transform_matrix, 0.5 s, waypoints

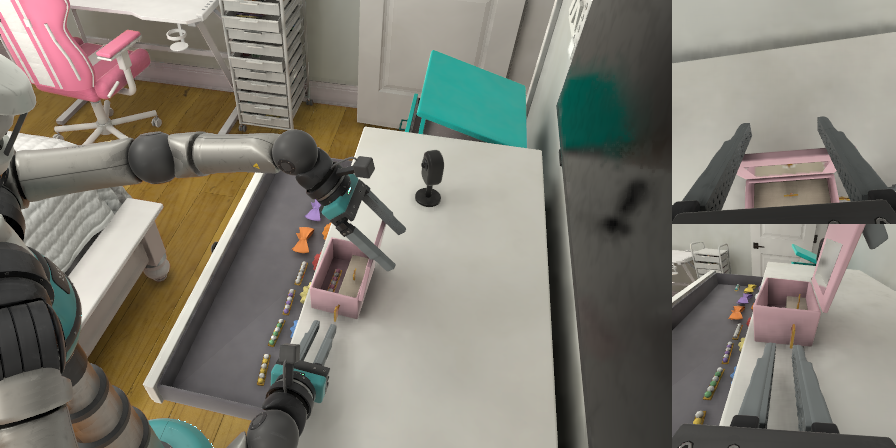R 409 -256 126, 74 60 -30, 63 -78 0, 18. L 561 -244 236, 44 -56 -70, -78 -62 0, 74. Camera 156 -672 891, 39 57 -72, 82 -57 -1
right matrix: 0.232 0.629 0.742 0.409 0.190 -0.777 0.600 -0.256 0.954 0.002 -0.299 0.126; gripper: 0.018
left matrix: 0.435 -0.784 0.443 0.561 -0.544 -0.621 -0.564 -0.244 0.717 0.004 -0.697 0.236; gripper: 0.074

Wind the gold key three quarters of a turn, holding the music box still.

right matrix: 0.232 0.629 0.742 0.409 0.190 -0.777 0.600 -0.256 0.954 0.002 -0.300 0.126
left matrix: 0.508 -0.731 0.455 0.522 -0.545 -0.682 -0.488 -0.194 0.667 0.000 -0.745 0.230
